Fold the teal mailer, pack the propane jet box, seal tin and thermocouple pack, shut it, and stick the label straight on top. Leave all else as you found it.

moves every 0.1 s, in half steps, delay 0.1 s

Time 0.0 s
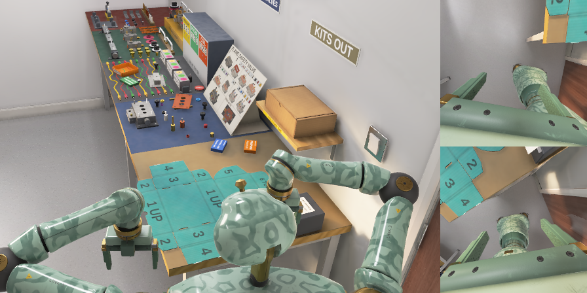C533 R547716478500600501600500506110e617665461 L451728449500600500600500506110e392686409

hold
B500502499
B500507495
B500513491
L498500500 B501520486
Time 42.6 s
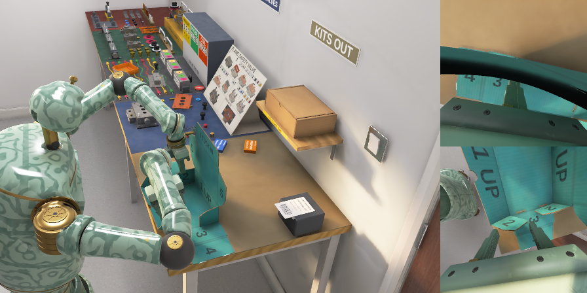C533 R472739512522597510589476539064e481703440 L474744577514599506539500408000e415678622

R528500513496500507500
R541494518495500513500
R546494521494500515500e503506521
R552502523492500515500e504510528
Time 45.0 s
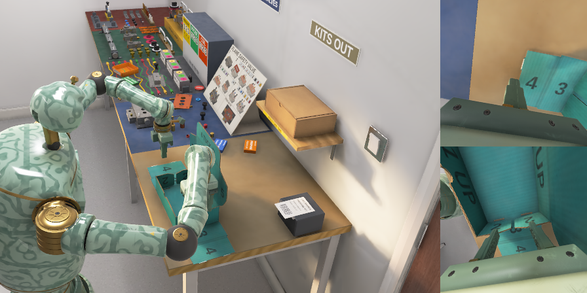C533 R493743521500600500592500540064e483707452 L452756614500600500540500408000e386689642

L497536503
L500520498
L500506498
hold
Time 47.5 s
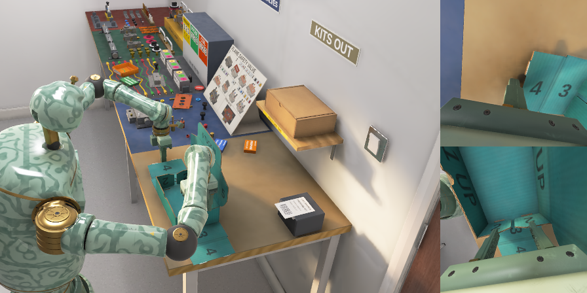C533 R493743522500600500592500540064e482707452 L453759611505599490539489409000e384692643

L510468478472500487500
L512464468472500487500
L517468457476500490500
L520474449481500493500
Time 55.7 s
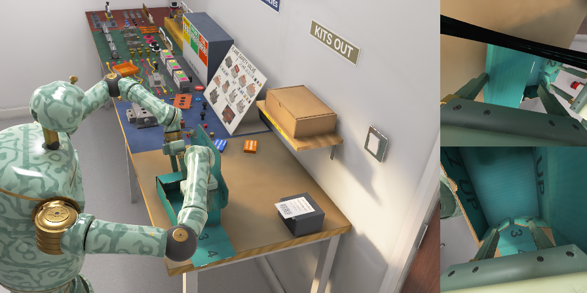C533 R493743521501600501592499540063e482707452 L473740565520586454534450421106e405684631

L499508506
R499520498 L503510495500500500496
L503516495
L503520495500500502496
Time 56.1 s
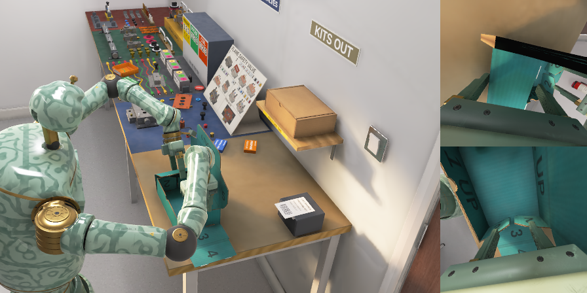C533 R493743521501600501592499540063e482707452 L472743567520587454534450420098e404687633

L503522497501500502500
L501530502511500505496
L500538508521500507500
L497536512528500511496
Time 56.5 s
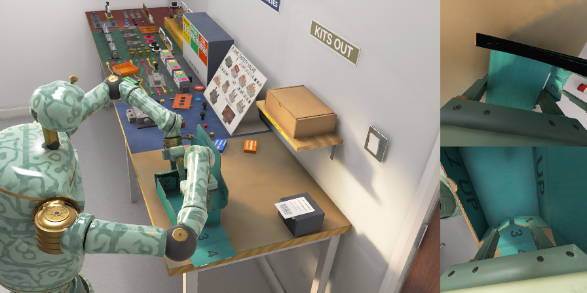C533 R493743521501600501592499540063e482707452 L472750567517591462535458416091e407687631

L494528515532500514500
L494518515534500514496e534460461
L495512513534500514500
L498504510534500514496
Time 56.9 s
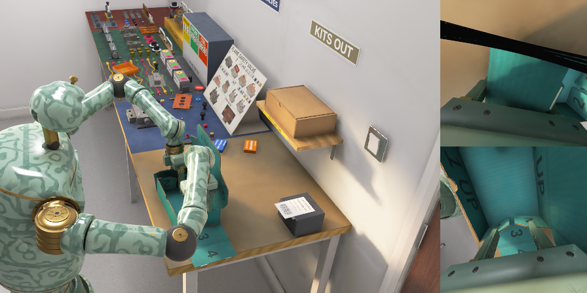C533 R493743521501600501592499540063e482707452 L471754570508598482538481410083e413682625

L498500508532500512500
L500500502519500507496
L502500500
L502500500500500502496
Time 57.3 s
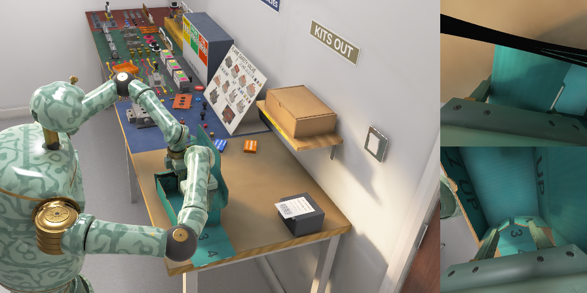C533 R493743521501600501592499540063e483707452 L470754571500600500539500408075e419675616

hold
L502500499500500500496
L500498498498500500513
L501480496487500495500
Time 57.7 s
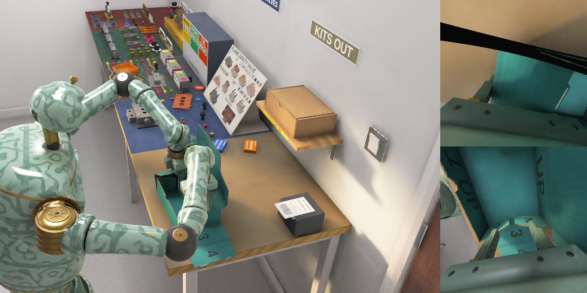C533 R493743521501600501592499540063e483707452 L470754571500600499539499408084e419675616

L504462493474500490500
L504464491466500486500
L504474491466500486500
L506478491466500486500
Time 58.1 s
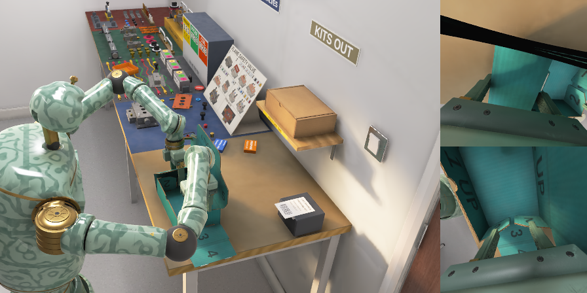C533 R493743521501600501592499540063e483707452 L471747570509598480538478410084e413677624

L506478491466500488500
L504482491466500488500
L505484489466500486500
L505484489466500486500
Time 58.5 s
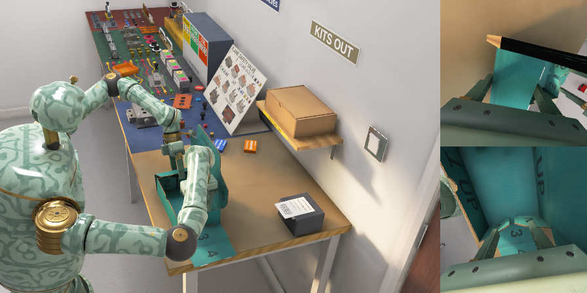C533 R493743521501600501592499540063e483707452 L472743568519588456535452419084e404685632

L506484491468500488500
L503490495481500493500
hold
hold
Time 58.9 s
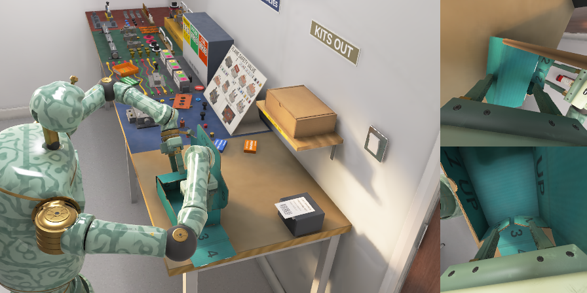C533 R493743521501600501592499540063e483707452 L472740567525577441530436429084e398692637

L502500499500500500481
hold
hold
hold
hold
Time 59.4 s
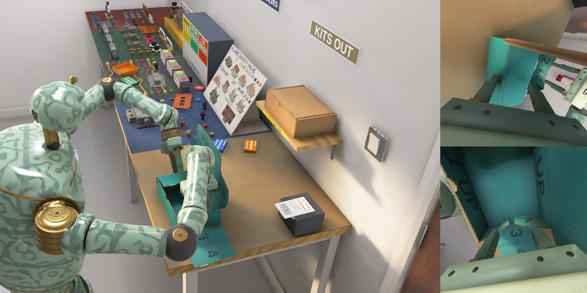C533 R493743521501600501592499540063e483707452 L472740567525577441530436429066e398692637

hold
L505512497507500504500
L507522498517500506500
L507528496520500509500
L507530498520500509500
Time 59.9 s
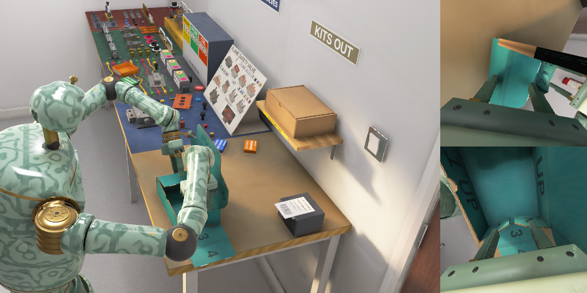C533 R493743521501600501592499540063e483707452 L473743567523582448532443424065e400690636

L504536501522500510500
L499542506526500510500e531478475
L495538513530500513500
L494528517532500514500
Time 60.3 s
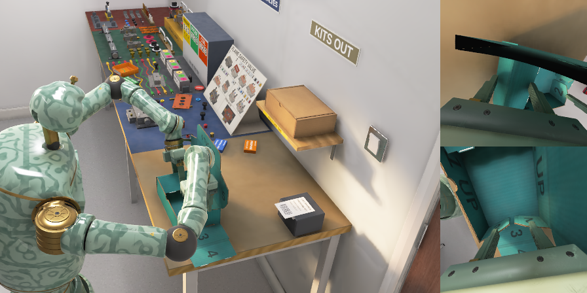C533 R493743521501600501592499540063e482707452 L472751568514593467537464414065e409685629

L494520517534500514500
L495514513536500515500
L498508510534500514500
L498504508532500512500
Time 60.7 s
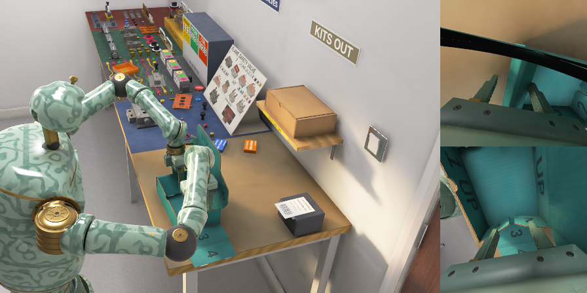C533 R493743521501600501592499540063e482707452 L471754571504600491539490409065e417678620

L499502504521500507500
L501502502
hold
hold
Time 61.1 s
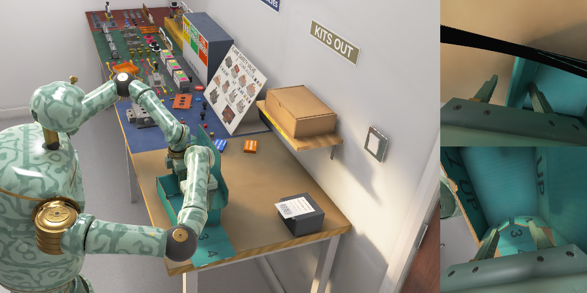C533 R493743521501600501592499540063e482707452 L471754572500600500540500408065e419676616

hold
L502500500500500500460
L502500500500500500460
L502500500500500500460
L500500502502500500467
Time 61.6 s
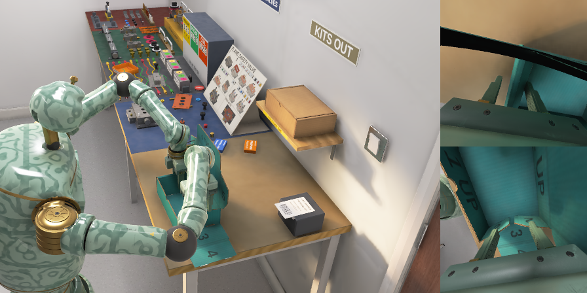C533 R493743521501600501592499540063e482707452 L471754571500600500539499408033e420676616

hold
hold
hold
hold
